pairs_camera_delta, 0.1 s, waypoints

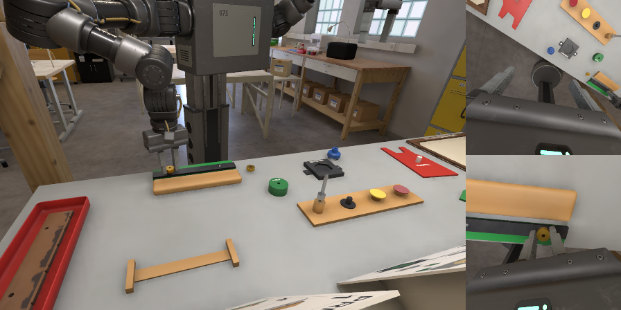R -185 37 695, -3 87 49, -82 26 -51, 25. L 407 -337 685, -3 87 49, -81 26 -52, 110. Camera 414, 3 -87 -49

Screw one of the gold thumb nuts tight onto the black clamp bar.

R: position x=+0 y=+0 z=+0 rotation rx=-0.2 ry=-0.3 rz=-0.4 grip=+14 | L: position x=+0 y=+0 z=+0 rotation rx=+0.0 ry=-0.8 rz=-0.4
